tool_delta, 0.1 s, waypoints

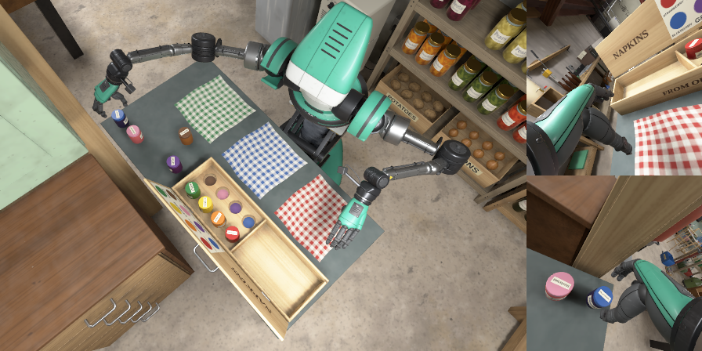R -525 1152 728, 0 100 -1, -85 -1 -52, 70, tips 15 4 124, 24 89 126, 6 89 126, -10 40 66, -21 39 60. L 297 1110 253, -19 94 -29, 49 35 80, 96, tips 15 12 123, 21 -106 124, 4 -106 125, -13 -107 122, -28 -104 102. Base. Camera 1264, 4 93 37, 100 -5 0

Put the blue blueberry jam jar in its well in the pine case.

R494502542499500501499t500501500i500500500m500499500r500500500l500500500 L500500500 B500500500
